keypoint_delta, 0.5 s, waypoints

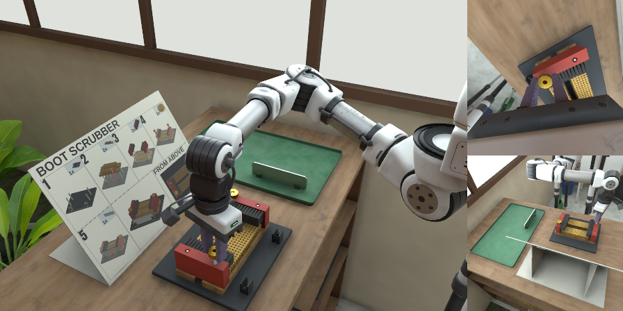R -49 608 574, 0 100 0, -72 0 69, 26. Base. Camera 729, -1 55 83, 100 2 0

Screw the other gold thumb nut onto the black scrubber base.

R499510500483500518521500482 B499500500
